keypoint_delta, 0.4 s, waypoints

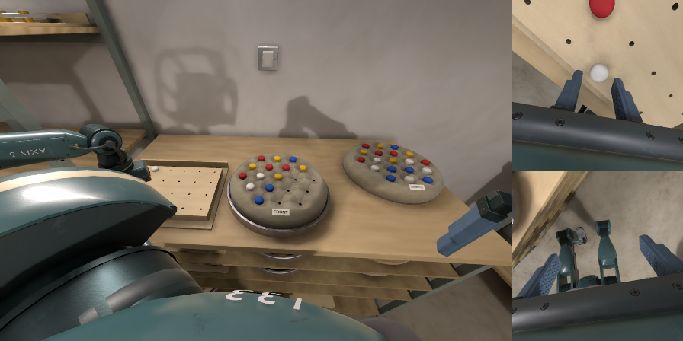R 288 207 68, 0 100 0, 80 0 -59, 110. L -353 405 341, 0 100 0, 86 1 51, 42. Base. Head 36 40. Camera 479, 0 64 76, 100 0 0

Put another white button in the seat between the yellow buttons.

R500500500 L499502500501499500501499501 B500500500
